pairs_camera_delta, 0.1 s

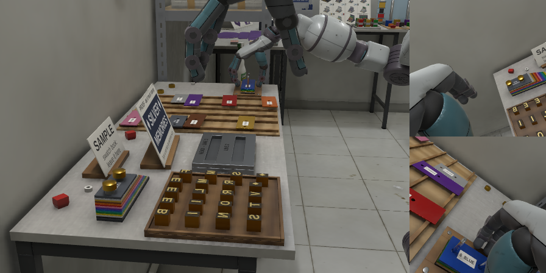R 157 -197 1660, -2 93 35, -99 -6 10, 55, tips 21 20 153, 30 95 154, 6 96 155. L 62 -100 648, 1 94 34, 100 -2 4, 119, tips 22 14 152, 30 -130 154, 6 -130 154. Base. Camera 415, 0 -94 -34

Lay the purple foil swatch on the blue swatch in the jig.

R: position x=+0 y=-8 z=-3 grip=-1 thumb thumb_x=+0 thumb_y=+0 thumb_z=+0 index index_x=+0 index_y=+0 index_z=+0 middle middle_x=+0 middle_y=+0 middle_z=+0 | L: position x=+0 y=+0 z=+0 rotation rx=+0.0 ry=-0.1 rz=+0.1 | base forward=+0 left=+0 turn_left=+0.0
